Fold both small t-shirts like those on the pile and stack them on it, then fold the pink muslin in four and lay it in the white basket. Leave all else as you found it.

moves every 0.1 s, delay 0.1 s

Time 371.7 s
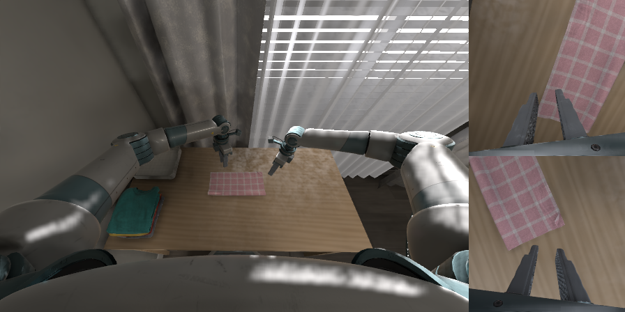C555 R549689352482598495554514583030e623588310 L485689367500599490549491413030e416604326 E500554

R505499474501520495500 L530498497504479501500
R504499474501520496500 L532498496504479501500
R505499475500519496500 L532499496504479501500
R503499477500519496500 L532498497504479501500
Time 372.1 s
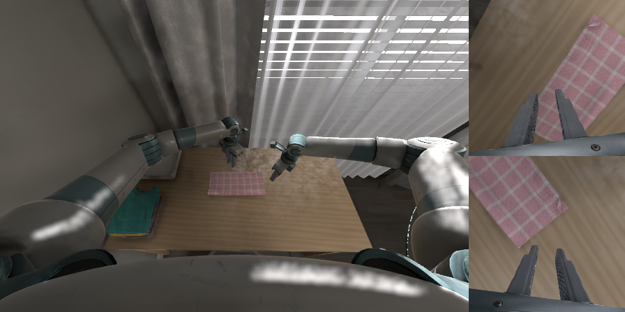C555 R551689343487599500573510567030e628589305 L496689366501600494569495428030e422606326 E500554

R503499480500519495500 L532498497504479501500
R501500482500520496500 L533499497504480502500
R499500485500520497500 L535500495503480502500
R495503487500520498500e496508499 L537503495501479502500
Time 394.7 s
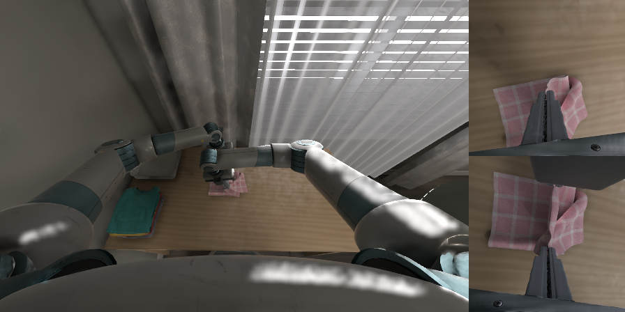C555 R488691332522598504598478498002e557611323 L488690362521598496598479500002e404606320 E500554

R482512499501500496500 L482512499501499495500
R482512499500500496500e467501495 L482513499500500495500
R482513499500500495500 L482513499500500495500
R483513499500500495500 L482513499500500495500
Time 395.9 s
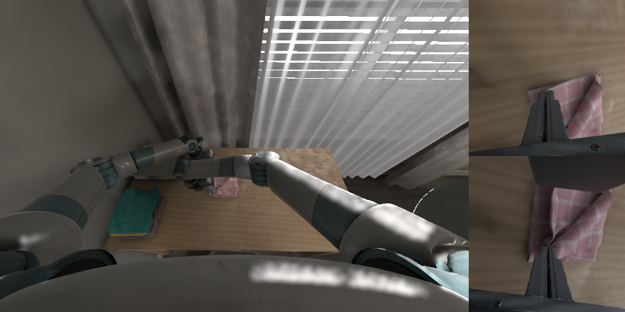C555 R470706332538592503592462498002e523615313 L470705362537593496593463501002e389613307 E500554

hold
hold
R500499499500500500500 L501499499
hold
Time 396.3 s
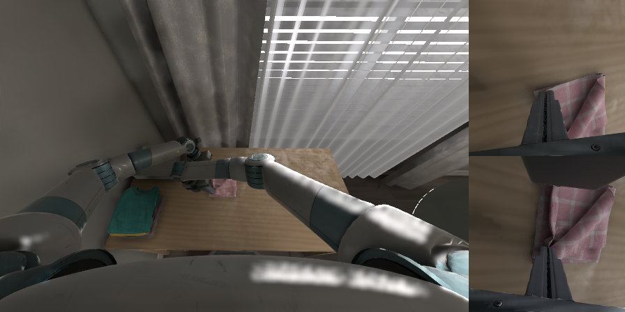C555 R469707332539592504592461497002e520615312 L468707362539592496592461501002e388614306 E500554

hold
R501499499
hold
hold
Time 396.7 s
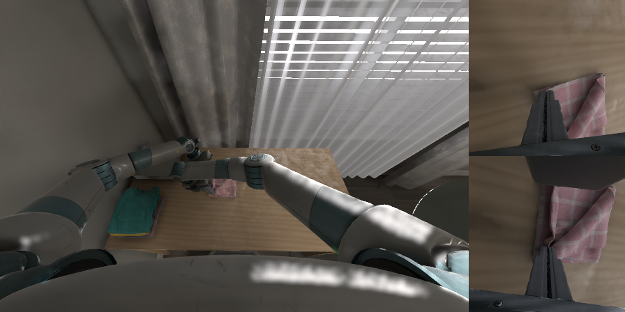C555 R469707332539592504592461497002e520615312 L468707362539592496592461501002e388614306 E500554

R502499499 L502498499
R502499499
hold
hold
hold
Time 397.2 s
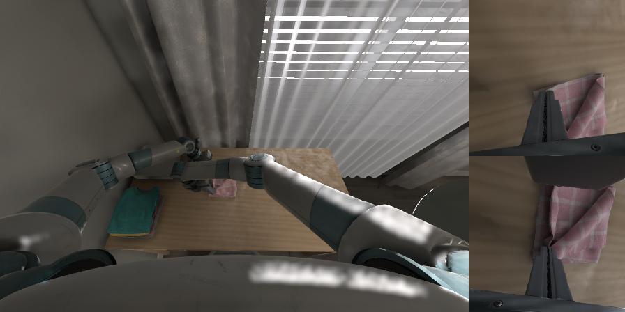C555 R469707332539592504592461497002e520615312 L468706362539592496592461501002e388614306 E500554

R500499499
R499499498 L500500499
R497499496500500501500 L498501499
R496499495 L497501500
R496499495500500502500 L497500500
R497499496500500501510 L498500500501500500510
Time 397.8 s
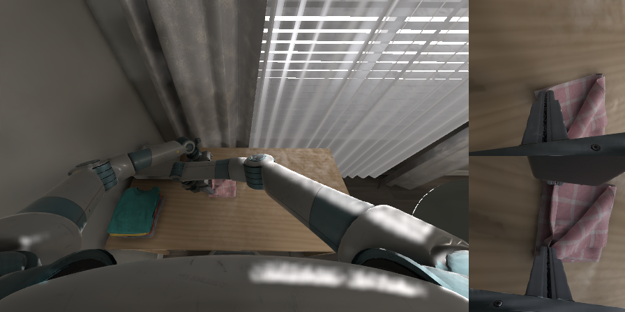C555 R468707331539592504592461497002e520615311 L467707362539592496592461501002e388614306 E500554

R499499497
hold
hold
R501498499500500501500 L500499499500500501500
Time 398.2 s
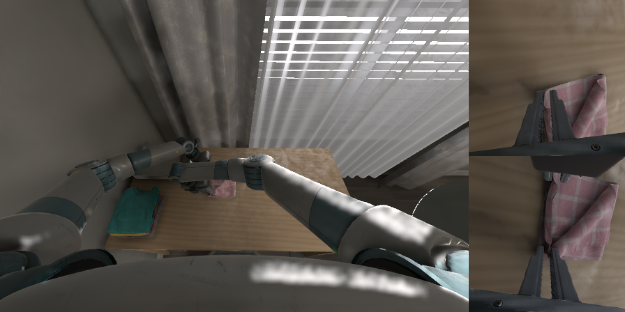C555 R467707330538592504593462497012e520616311 L467707362539592497592461500012e387614306 E500554

R498498499500500502500 L498498499500500502500
R496497499500499504500 L496497499500500504500
R492496499500499507500 L492496499500500506500
R490494499500499509500 L490494499500500508500
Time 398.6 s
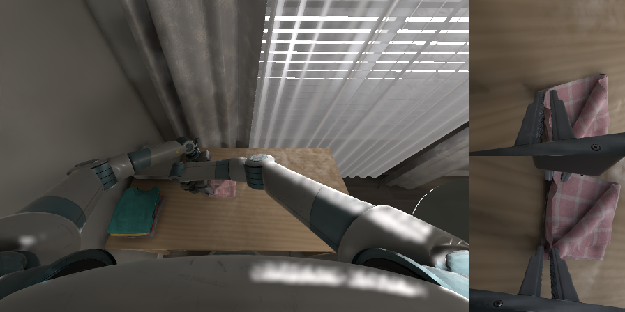C555 R465706330534594504594466498012e522616312 L465707362535593497593465500012e387613306 E500554

R489492499500500511500e516497509 L489491499500500509500e500488510
R491490499500500511504 L489488500500500509504
R492487498500500511500 L490487500500500509500
R494486498500500509500 L491486500500500508500
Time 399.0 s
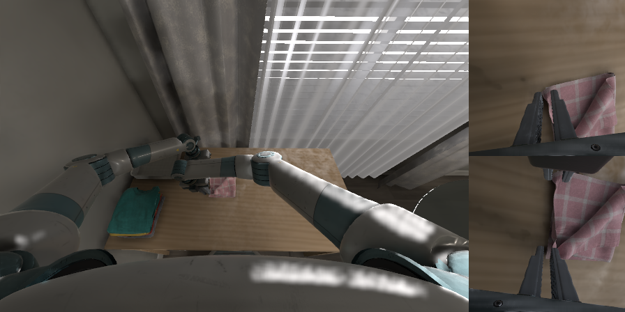C555 R462704330523597504597477498016e526615314 L462704362527596497596473500016e386610309 E500554

R495486498500500508500 L494487499500501507500
R498488498500500506500 L496488499500501505500
R503484495499500505500 L499484499500502504500
R511479492498500505500 L501480499501503503507
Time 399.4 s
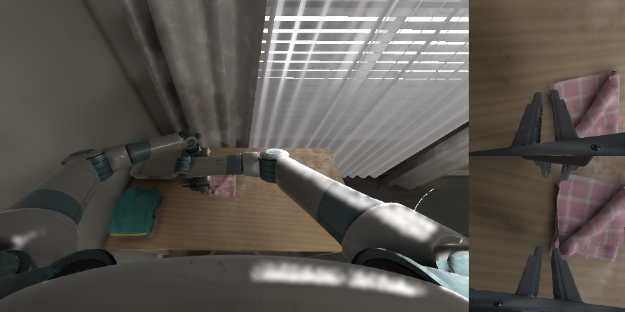C555 R460700330514599504599486498016e532615317 L459700363519598497598481500016e386606311 E500554

R524473486497500505500 L504475499501504504500
R537471481497499506504e553497512 L508475498501505504500
R547473478497498506500e561497510 L512480497501506503500
R553476477498496505500e564496507 L514487496501506501505
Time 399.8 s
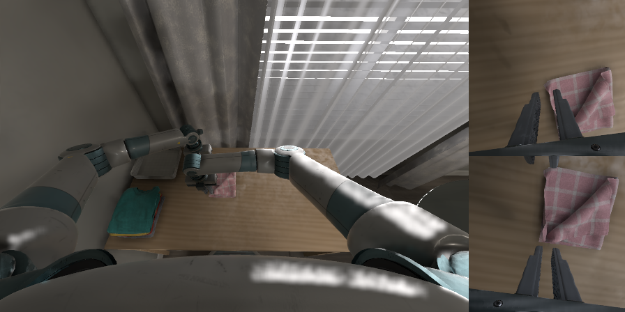C555 R468691325507600502600493499020e545614320 L461692362515599497599485495023e386603313 E500554

R556482477498495503500e562496503 L516493493501506500500
R558486477499494502500 L517496491500506499500
R559489478499494501500 L520497489500505498500
R560491479499494501500 L521497488500505498500
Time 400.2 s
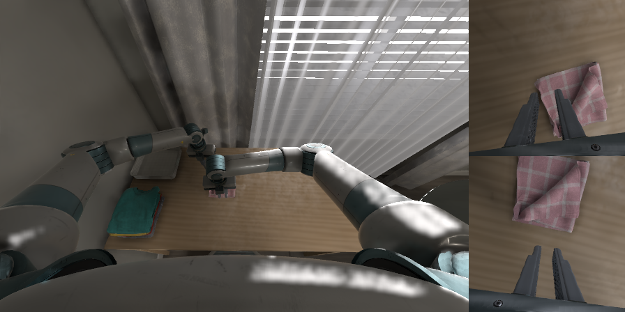C555 R487684317503600501600497506020e567613321 L466690360515599497598485487028e388602315 E500554

R560492480499494501500 L523497487500504498500
R560492481499494501500e561488489 L523498486500504498504
R561492484499494501500e562484487 L524498485499505498500
R561491487499493501500e563480484 L525499484500505498500
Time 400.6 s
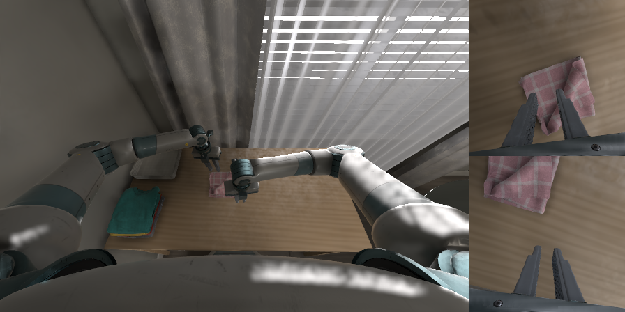C555 R507682311501600501599499513020e589611318 L473689356517598496597482482032e390603316 E500554

R562491488499491500500e562478481 L527501482500506498500
R561491490500490500500e561475479 L529504480500506498500
R562491491500489500500 L531507477500506498500
R562491492500489500500 L533510475500506498500
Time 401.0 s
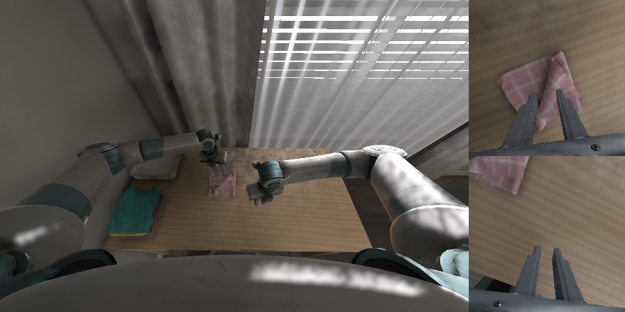C555 R529679307500600500597500523020e610604311 L483690350519598494595480475032e394605317 E500554

R562492493500489499500 L535514472500506497500
R560492494500489499500 L536516470499506497500
R551493495500490499500 L531516473499505498500
R539495497500492500500e532475475 L524513478500504498500
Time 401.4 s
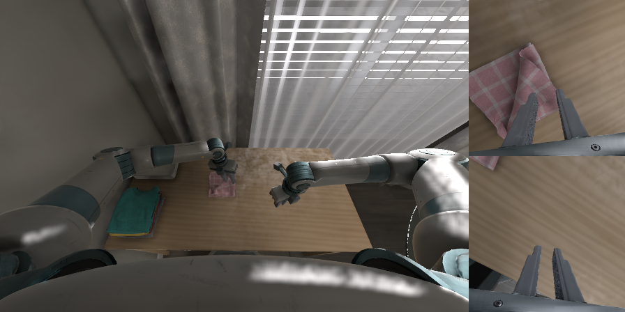C555 R550676305500600500593500536020e631594300 L494695341521597492592477469032e401611317 E500554

R522497498 L514508486
R509498499
R501499499499499499500 L501500498
hold
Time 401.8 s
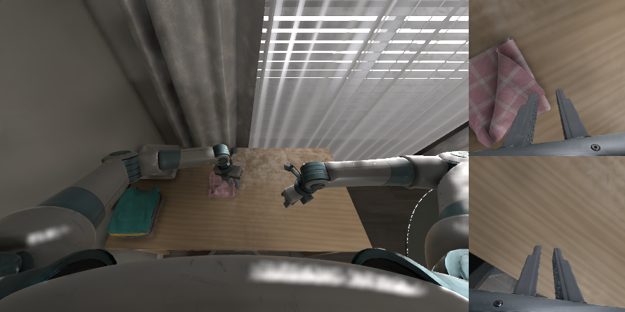C555 R558675305499600500591500541020e639587293 L499698337522597492591476466032e405614316 E500554

hold
hold
hold
hold
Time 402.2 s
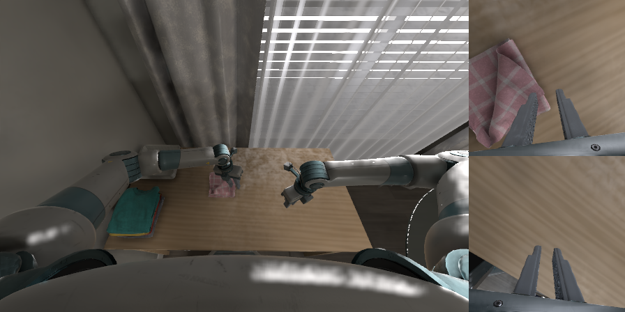C555 R558675305500600500591500542020e639587293 L499698336522597492591476466032e405614316 E500554

R498499499 L498499499
R497499499
L497499499
hold
hold
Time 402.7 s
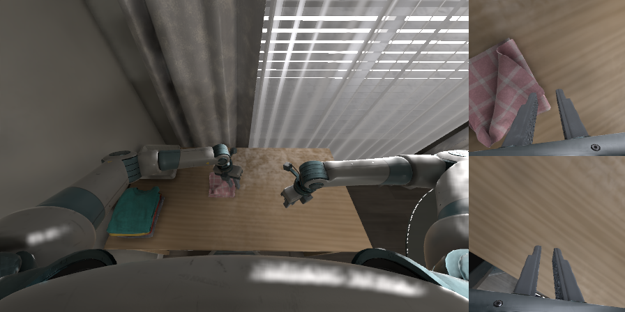C555 R558675305500600500591500542020e639587293 L499698336522597492591476466032e405614316 E500554

hold
L499502500
L498506500
L497511500
L496514500
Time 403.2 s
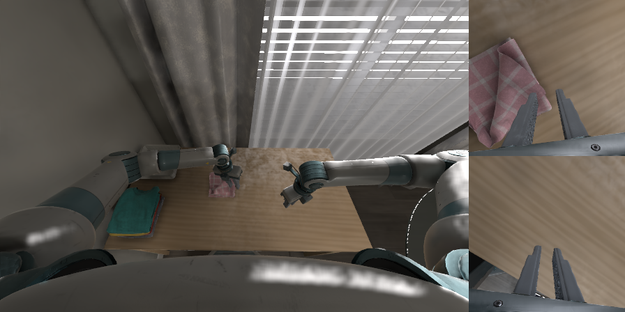C555 R558675305500600500591500542020e639587294 L499699336522597492591476466032e405615315 E500554

L496516501
L496516500
L498514500e504503499
L499511499
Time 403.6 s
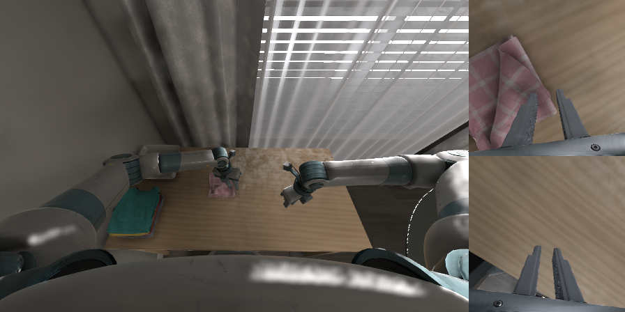C555 R558675305500600500591500542020e639587294 L498704337522597492591476466032e405617314 E500554

L499506499
R499499499 L499503499
hold
hold
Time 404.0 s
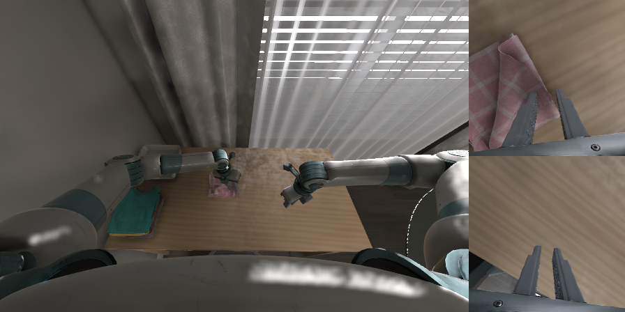C555 R558675305500600500591500542020e639587293 L497708337522597492591476466032e406617314 E500554

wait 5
L499500499
hold
hold
hold
hold
L500500499
hold
hold
L498500499500501500496
L497500499499501500492
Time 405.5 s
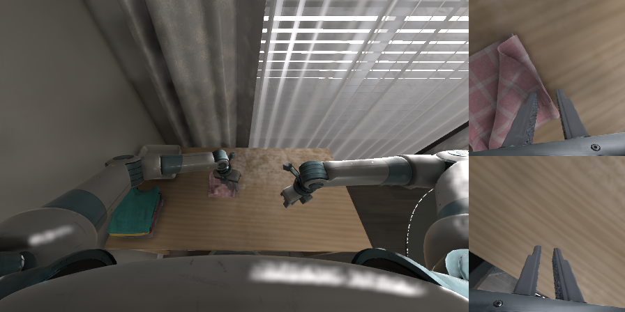C555 R557675305500600500591500542020e639587294 L498708337522597492591476466032e406618314 E500554

L497500500499501498500
L497499501499500497495
L496499500499500496500
L496499500498500495496
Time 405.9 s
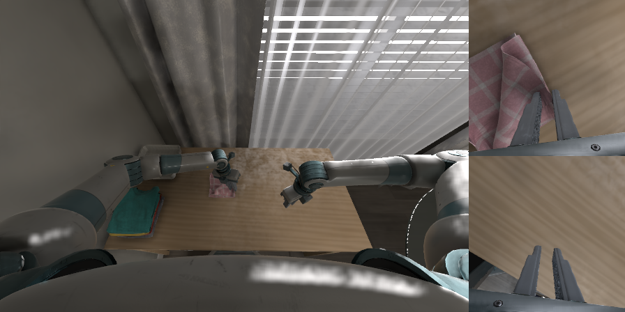C555 R557675305500600500591500542020e639587294 L497708337524597490590474466019e405617313 E500554

L496499500498500494500
L496499501497500493497
L496499500497500493500
L497499500497500492497
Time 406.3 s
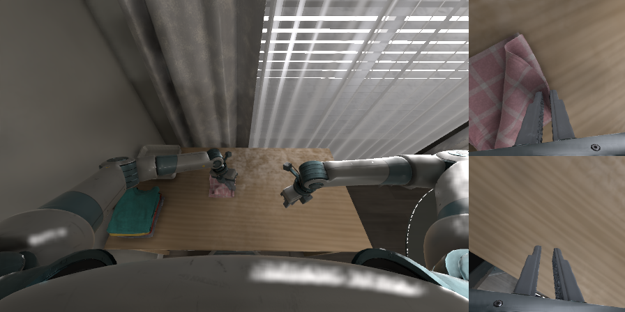C555 R557675305500600500591500542020e639587294 L496708337530595488588468466012e402618312 E500554

L497499500497500492500
L497499500497499492497
L497499500498499494500
L497499500
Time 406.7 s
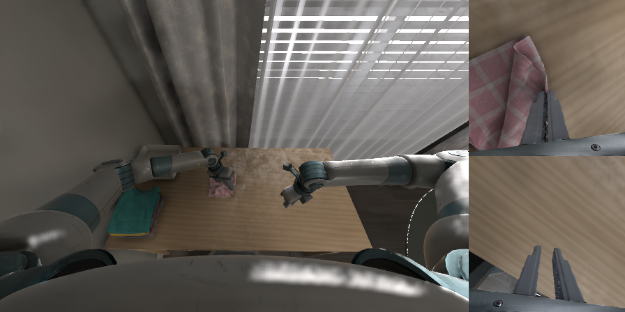C555 R558675305500600500591500542020e639587294 L495708338539591484585458468003e398619309 E500554

L497499500
L497500500
L498500500
hold
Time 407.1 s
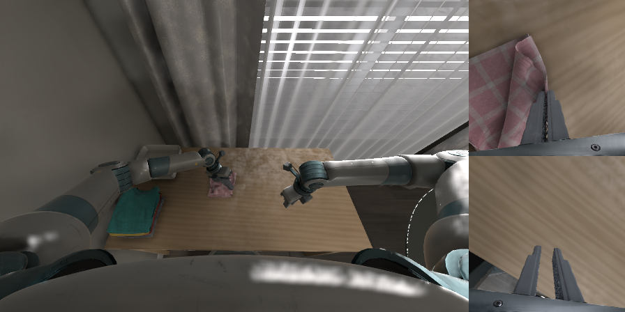C555 R558675305500600500591500542020e639587294 L494708338541590484584455469003e397619308 E500554

hold
L500499499501500500506
L501498498
L501497498
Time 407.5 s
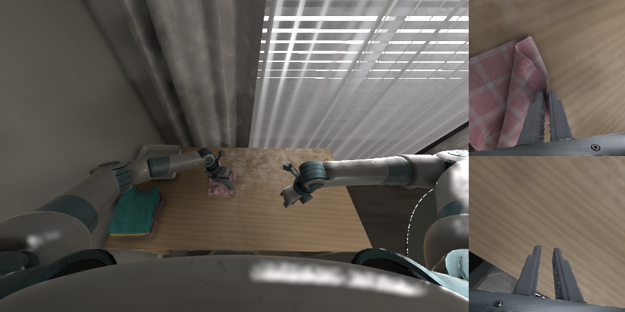C555 R558675305500600500591500542020e639587294 L494708338541590484584456469008e397619308 E500554

L501495499
L500494499
L500494499
hold
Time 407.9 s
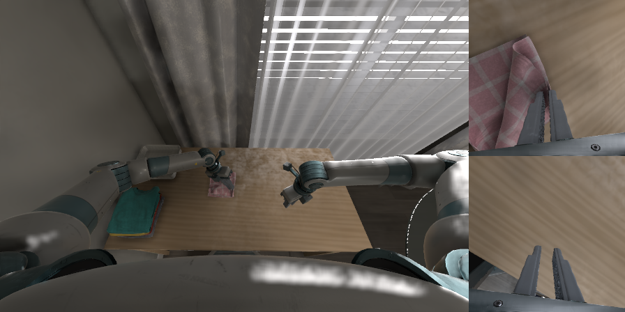C555 R558675305500600500591500542020e639587294 L494707338541590484584456469008e397618308 E500554

hold
hold
L498499500500501500492
L497500500
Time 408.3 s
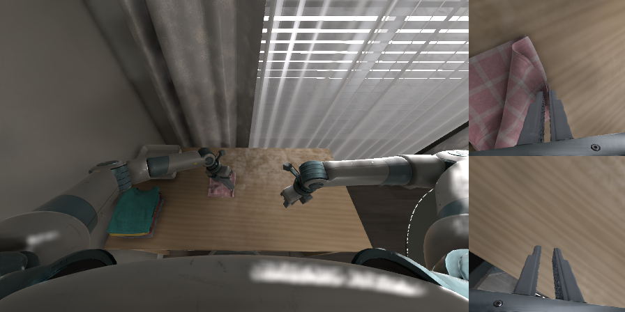C555 R558675305500600500591500542020e639587294 L495706338541590484584456469006e396618308 E500554

hold
L498499500
L499496500
L498492500500502500500
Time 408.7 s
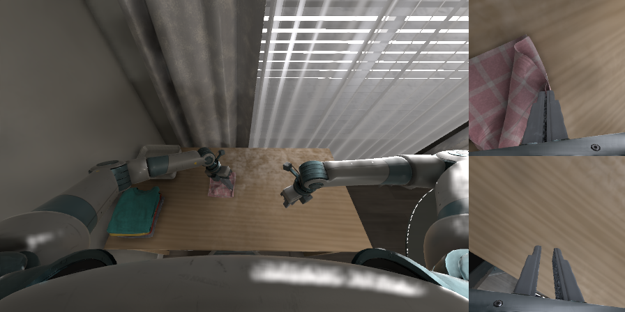C555 R558675305500600500591500542020e639587294 L494706338541590484584456468002e396618309 E500554

L497487501500503501500
L496482502500505501500
L495480503501506501500
L494480504501507501500
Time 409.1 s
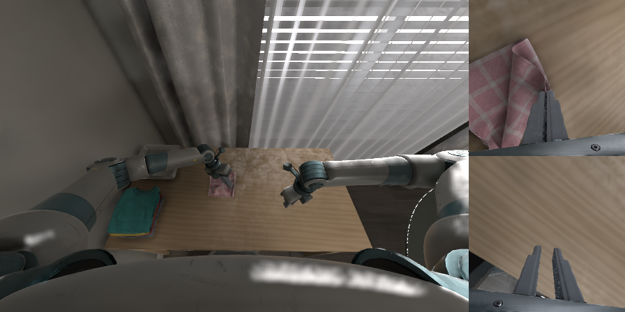C555 R558675305500600500591500542020e639587294 L493702339540590483583457465002e396616310 E500554

L493480505501508501500
L491481505501508502500
L490482506501508501500
L488484507501508501500
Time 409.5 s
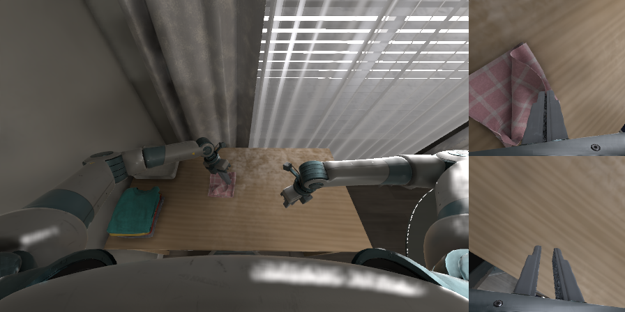C555 R558675305500600500591500542020e639587294 L491695341537591480580459457002e395612313 E500554

L487487509502509501500
L485490510502510501500
L484495511501511501500
L483497512501511500500
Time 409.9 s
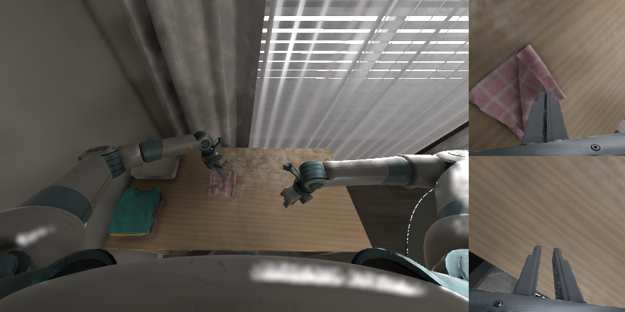C555 R558675305500600500591500542020e639587294 L486691344533592478575460447002e394608315 E500554

L484499512501510500500
L484499512501510500500
L486499510501508500500
L489499508501506500500
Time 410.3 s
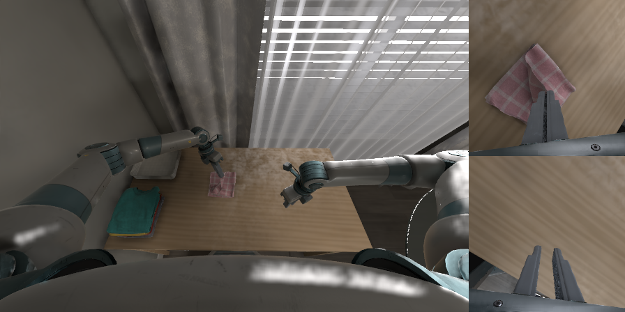C555 R558675304500600500591500542020e639587293 L481691349530592475568461438002e394605317 E500554

L493499504
hold
hold
L499499499500500499500
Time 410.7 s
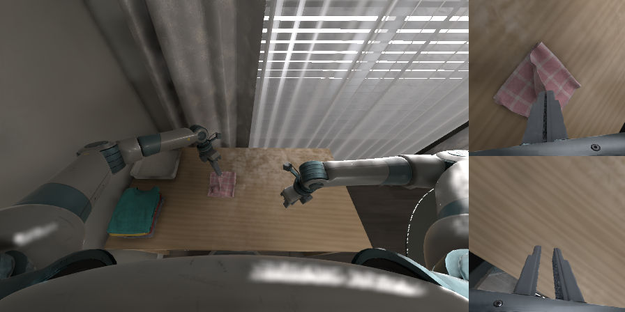C555 R558675304500600500591500542020e639587293 L478691351529592474565461435002e394604317 E500554

hold
hold
L498501501500501500500
L496503503500502500500
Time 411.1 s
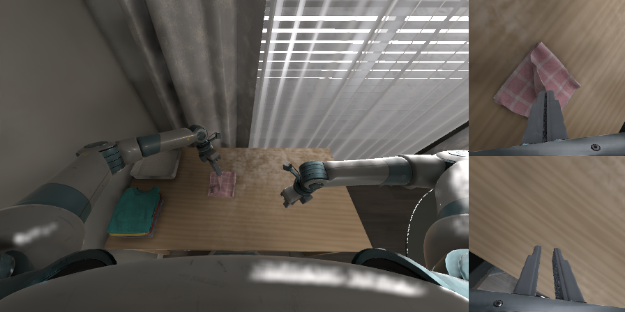C555 R558675304500600500591500542020e639587293 L478691351530592474565460435002e394605317 E500554

L493505505500503499500
L490506507499504499500
L488508508499505499500
L488508509499505499500
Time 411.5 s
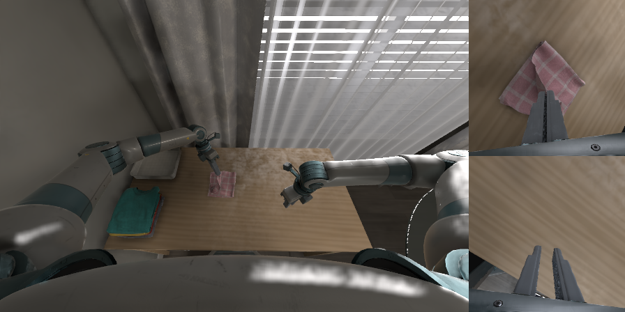C555 R558675304500600500591500542020e639587293 L476693353530591472562459433002e395605317 E500554

L488509508500505499500
L489509508500505498500
L489510508499504498500
L489510508499504498500
